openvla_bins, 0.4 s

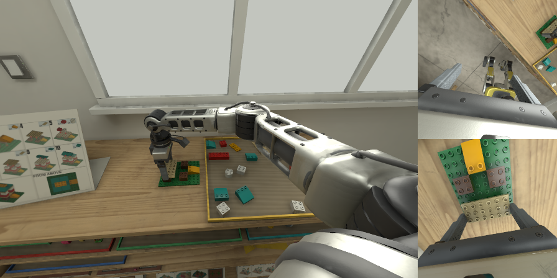R -167 113 565, -1 82 58, 7 57 -82, 95. L -347 27 69, 0 82 57, 84 -31 45, 110. Base. Head -33 35. Camera 459, 0 -82 -57

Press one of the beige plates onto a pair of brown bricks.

127 127 130 128 128 128 197 128 128 128 128 128 128 255 128 128 128 128 128
